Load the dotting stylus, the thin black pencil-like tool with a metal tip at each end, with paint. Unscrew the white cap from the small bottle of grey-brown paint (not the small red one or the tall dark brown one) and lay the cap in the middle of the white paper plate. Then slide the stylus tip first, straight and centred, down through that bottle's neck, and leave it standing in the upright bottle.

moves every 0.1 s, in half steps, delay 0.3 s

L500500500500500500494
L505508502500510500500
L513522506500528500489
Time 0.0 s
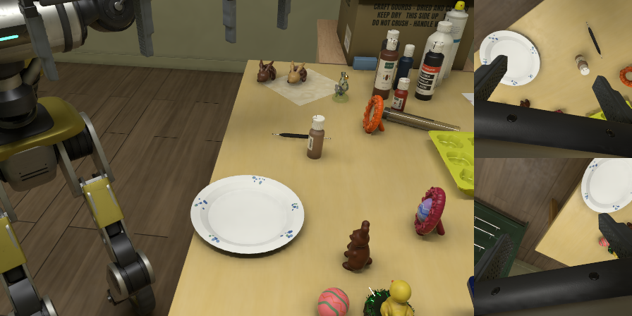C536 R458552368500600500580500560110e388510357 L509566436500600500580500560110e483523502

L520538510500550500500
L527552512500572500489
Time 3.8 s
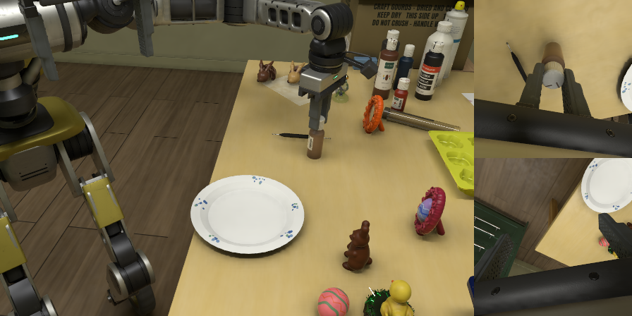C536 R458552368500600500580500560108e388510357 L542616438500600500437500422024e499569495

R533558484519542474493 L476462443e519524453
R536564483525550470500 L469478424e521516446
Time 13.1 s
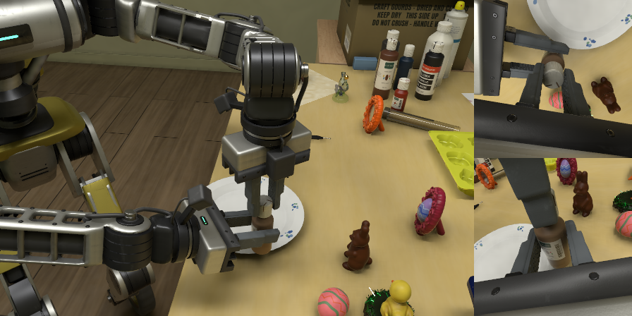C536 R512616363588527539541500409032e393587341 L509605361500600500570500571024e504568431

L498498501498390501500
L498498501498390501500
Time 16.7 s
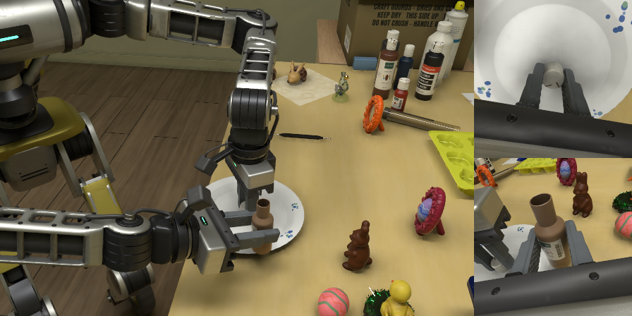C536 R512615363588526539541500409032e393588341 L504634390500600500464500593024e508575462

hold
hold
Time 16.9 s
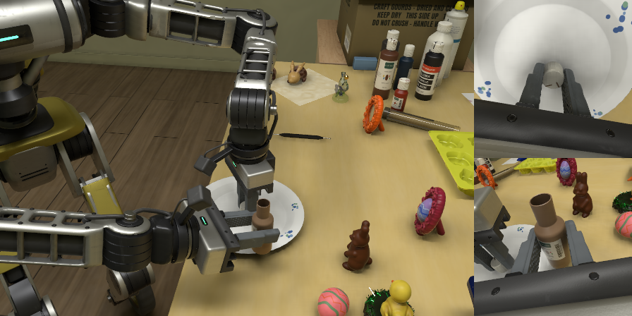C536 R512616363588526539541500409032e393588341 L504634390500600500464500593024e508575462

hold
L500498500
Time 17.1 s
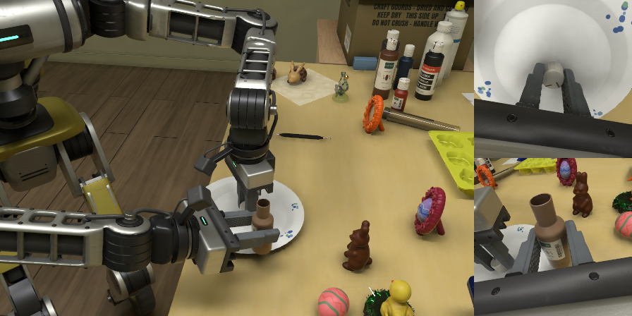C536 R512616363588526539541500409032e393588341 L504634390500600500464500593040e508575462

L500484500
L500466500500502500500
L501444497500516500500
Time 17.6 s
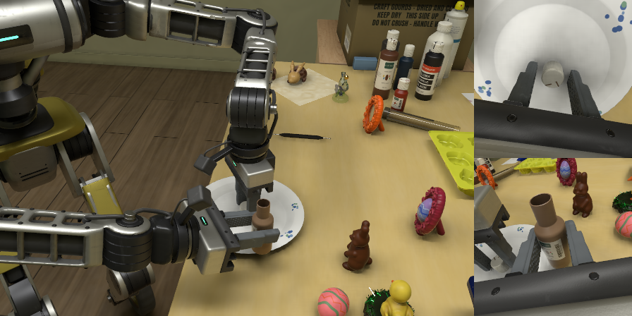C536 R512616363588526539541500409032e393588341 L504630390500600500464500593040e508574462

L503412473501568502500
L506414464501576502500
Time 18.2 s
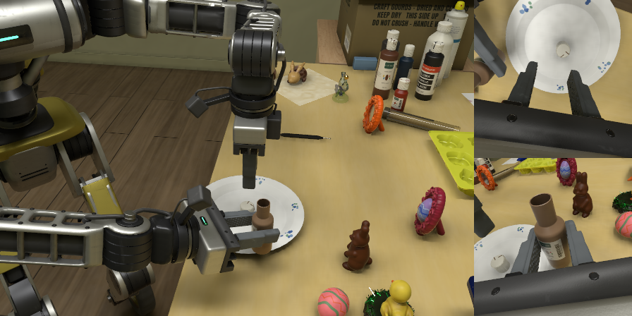C536 R512616363588526539541500409032e393588341 L505605383500600500524500597040e509565452

L516498418499562498500
L511532441500538500500
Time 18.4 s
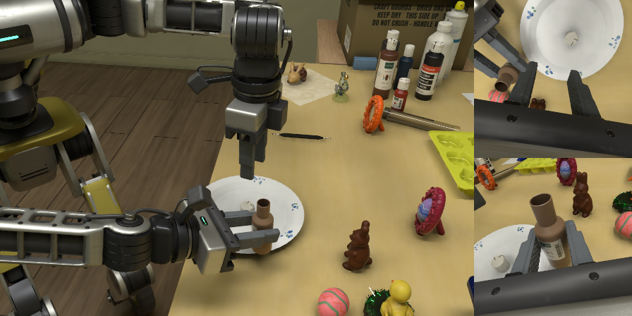C536 R512616363588526539541500409032e393588341 L507596374499600500558500581040e508560444

L506554470499514498500
L503552490499504498500
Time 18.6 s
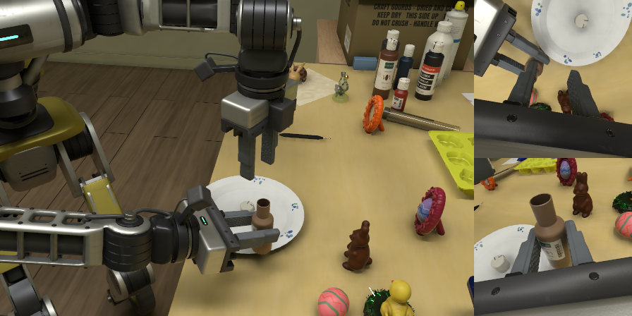C536 R512616363588526539541500409032e393588341 L508595365500600500576500565040e506557435

L501536497
L500518500
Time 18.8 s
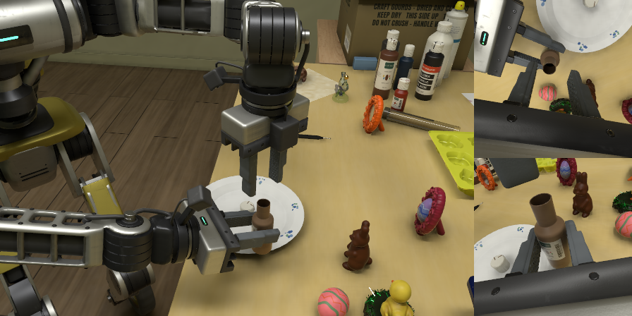C536 R512616363588526539541500409032e393588341 L509601362500600501580500560040e504560432

hold
hold
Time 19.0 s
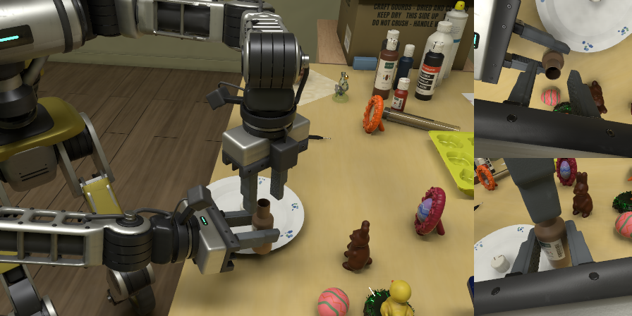C536 R512616363588526539541500409032e393588341 L509604361500600501580500559040e504562432

hold
L500500500500500500460
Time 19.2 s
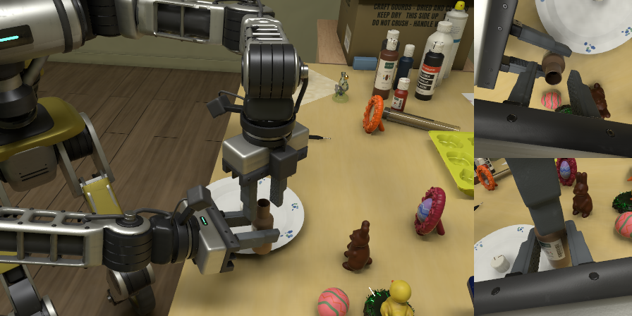C536 R512615363588526539541500409032e393588341 L509606361500600500580500560040e505562432

hold
hold
hold
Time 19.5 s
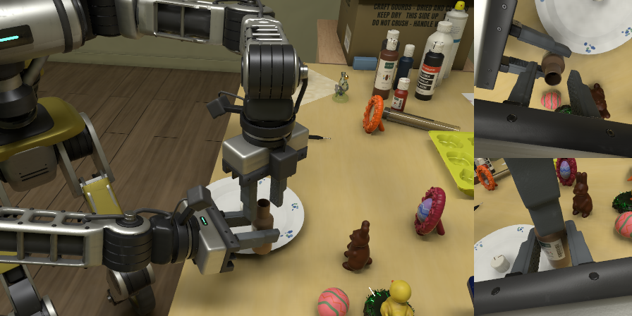C536 R512616363588526539541500409032e393588341 L509606361500600500580500560032e505562432

R500500500500500500540
R500500500500500500540
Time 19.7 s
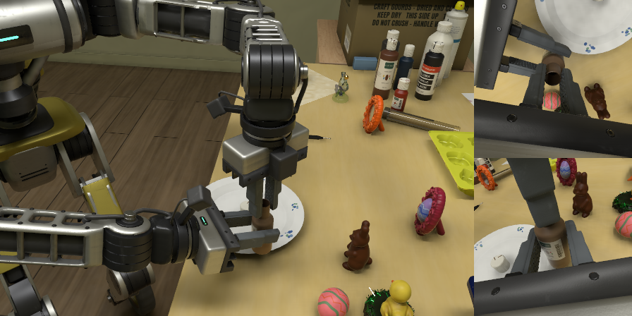C536 R512616363588526539541500409032e393588341 L509606361500600500580500560019e505562432

R500500500500500500538
hold
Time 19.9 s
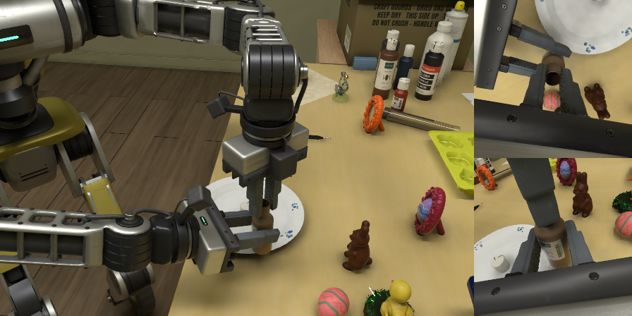C536 R512616363588526539541500409053e393588341 L509606361500600500580500560019e505562432

hold
hold
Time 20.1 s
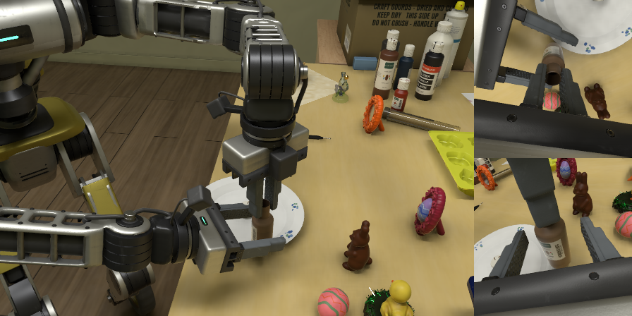C536 R512616363588526539541500409075e393588341 L509606361500600500580500560019e505562432

R492498496 L503498508
R477492489 L509498520
R459486479 L515500537
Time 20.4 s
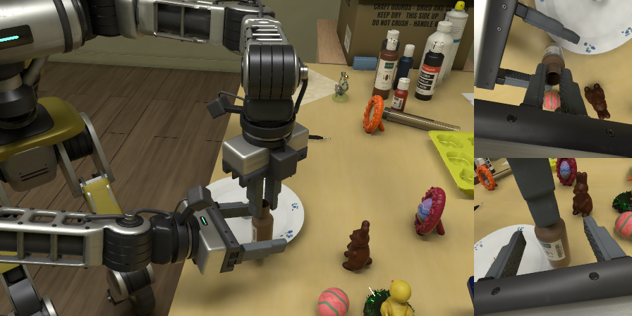C536 R512616363588526539541500409075e393588341 L509606361500600500580500560019e505562432

R439480471 L523500553
R425474463 L528500567
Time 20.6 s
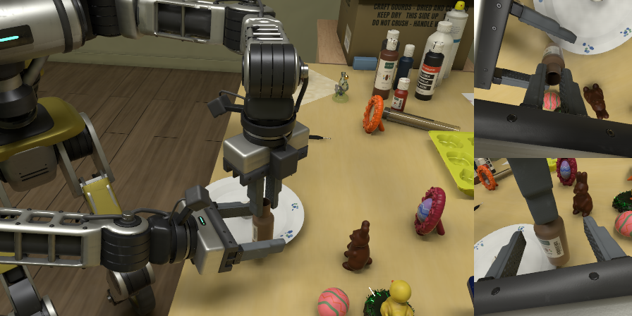C536 R509614361588526539541500409075e391587339 L510605364500600500580500560019e505562434

R418466459 L530500572
R420462460 L530500574e510496575
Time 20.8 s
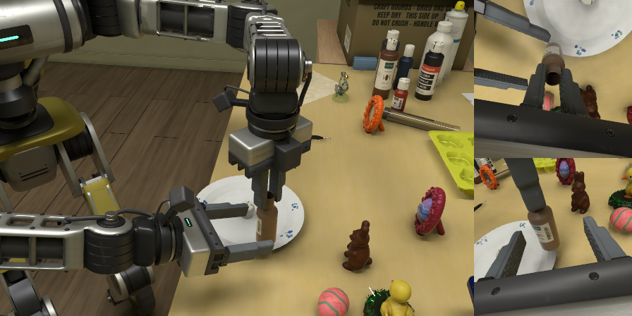C536 R501612358588526539540500409075e384585333 L513605371500600500580500560019e507563440

R427460460 L530500574e506496570
R439464466 L532500573e502496567
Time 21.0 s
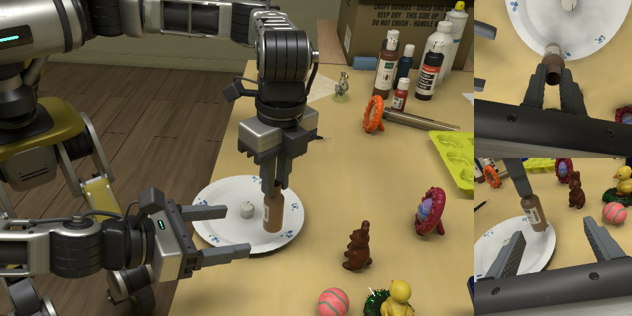C536 R494609354588526539540500408075e375582327 L516606377500600500580500560019e509563448

R455474475 L533500575
R474486486 L533500575
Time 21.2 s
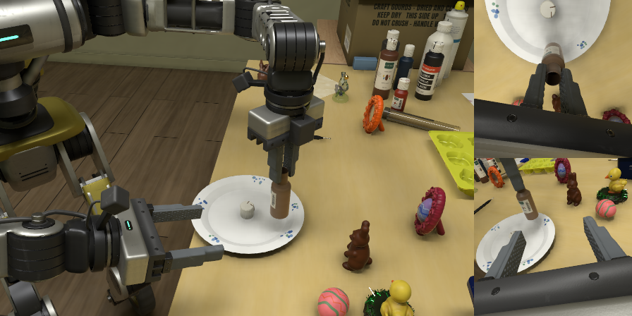C536 R484604349588526539540500408075e366578323 L520606387500600500580500559019e509563456

L530500574
R500498500 L532500573
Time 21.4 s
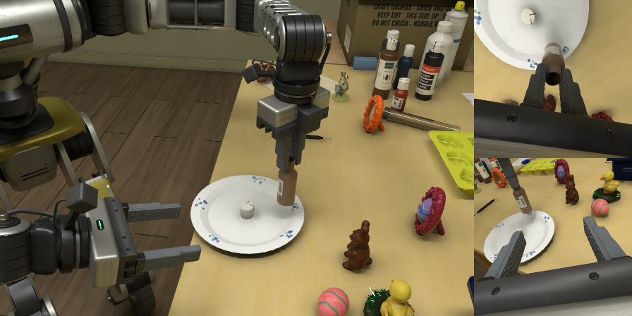C536 R480601347588526539540500409075e361576321 L524606396500600500580500560019e509562463

L532500573
L531500576
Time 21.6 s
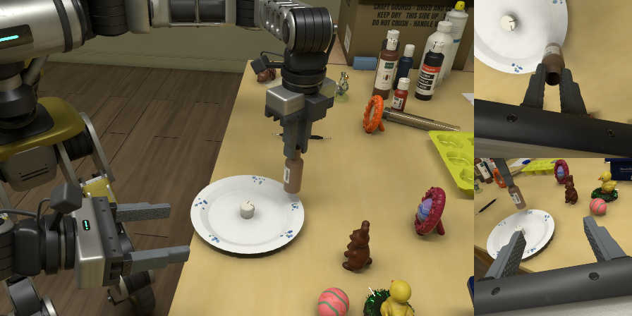C536 R479601346588526539541500409075e360576321 L528606404500600500580500559019e509562471

L531500576
L532502573
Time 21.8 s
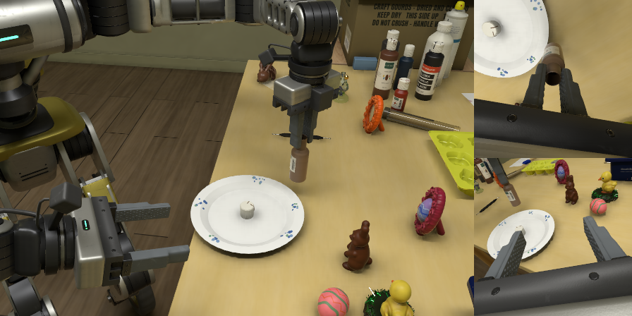C536 R480601346588526539541500409075e360576321 L530606410500600500580500559019e507562477

L532502573
L532510572
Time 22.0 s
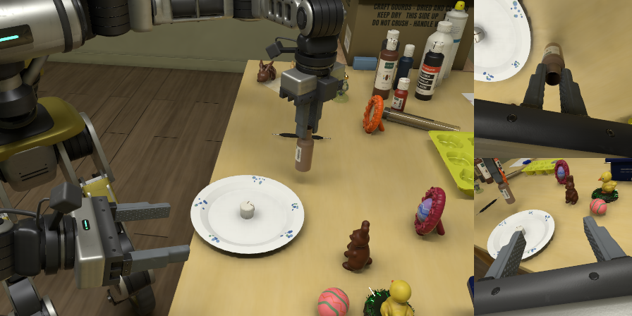C536 R480601346588526539541500409075e360576321 L535606421500600500580500559019e505562484

L528522567
L520532550
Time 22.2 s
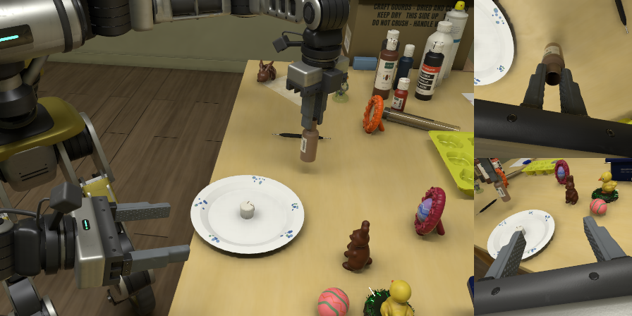C536 R480601346588526539541500409075e360576321 L539606429500600500580500559019e503561489

L513534530
L507530513
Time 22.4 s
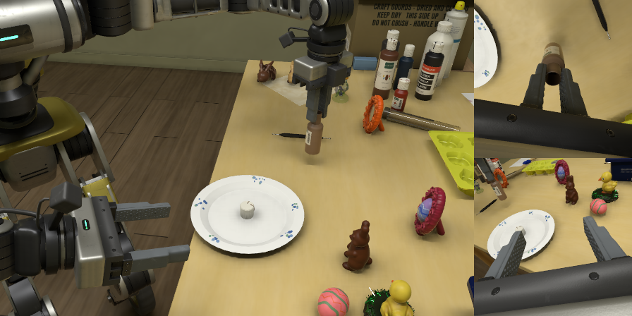C536 R480601346588526539541500409075e360576321 L541609434500600500580500559019e501561494

L501524504
L500514500
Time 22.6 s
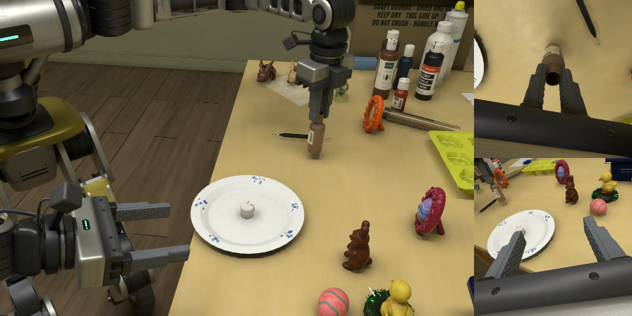C536 R480601346588526539541500409075e360576321 L543613438500600500580500560019e500561496

L499506498
R500500500 L499504498
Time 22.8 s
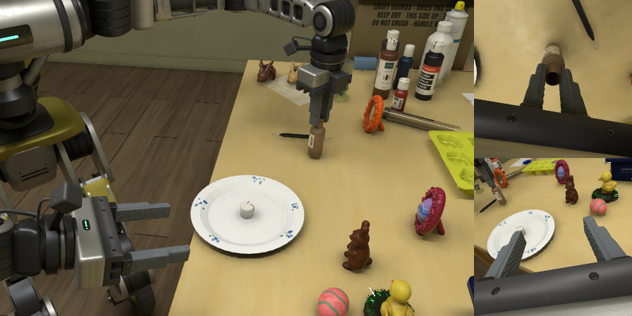C536 R480601346588526539541500409075e360576321 L543615438500600500580500560019e500561496

hold
hold
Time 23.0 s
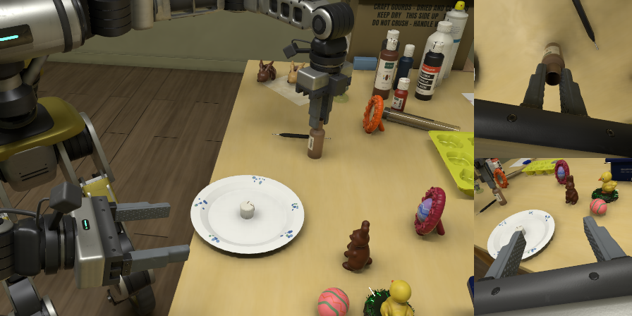C536 R479601346588526539541500409075e360576321 L543615438500600501580500560019e500561496

L499504498498500501522
hold
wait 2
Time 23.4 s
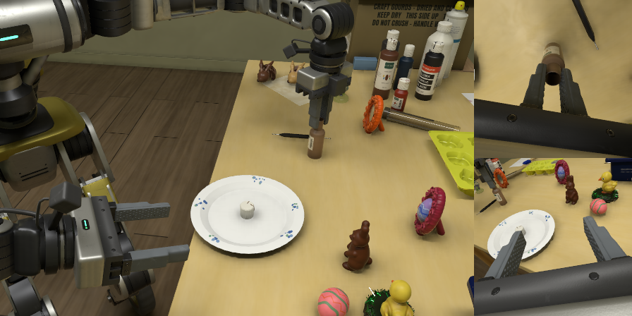C536 R480601346588526539541500409075e360576321 L543616438500600500580500560041e500561496

L500490500
L500476500
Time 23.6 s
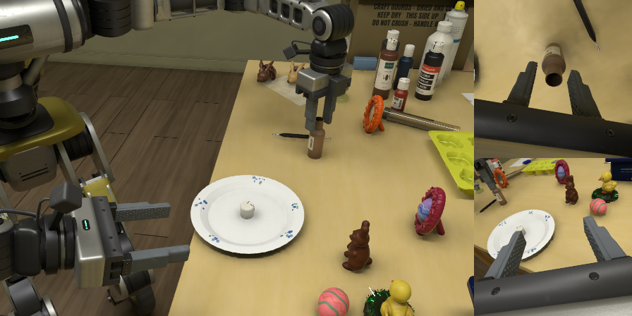C536 R480601346588526539541500409075e360576321 L543616438500600500580500560041e500561496

L496468506500492494500
L486466520498478484500
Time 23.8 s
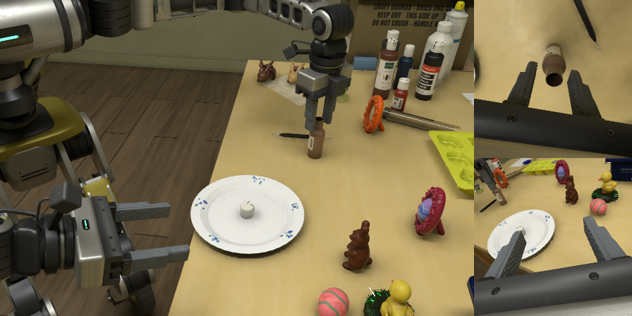C536 R480601346588526539541500409075e360576321 L543614438500600500580500560041e500561496

L477484536493462473495
L470520547487448464500
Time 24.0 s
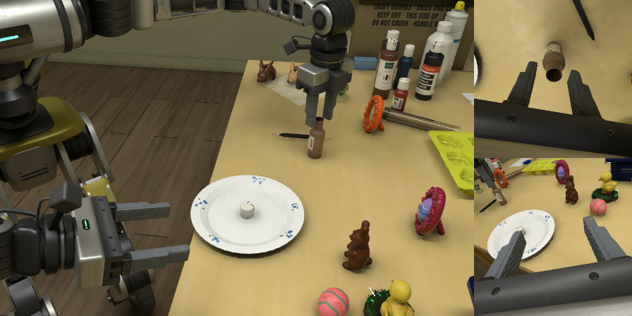C536 R480601346588526539541500409075e360576321 L542612439502600500579499561041e499561497

L466546552482442462492e423484582
L464554553477442459500e418484574
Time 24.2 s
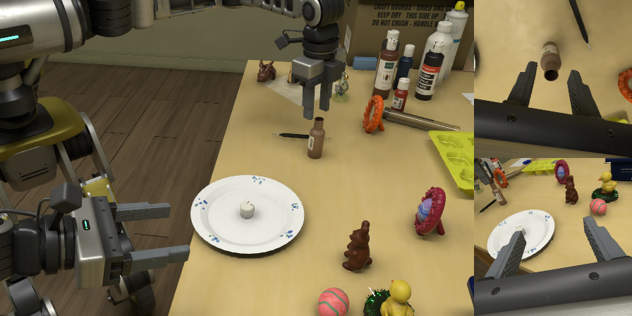C536 R480601346588526539541500409075e360576321 L539610444516599498565491576036e494559504

L466554548474448463500e426486556
L470556540474456469500e443490537
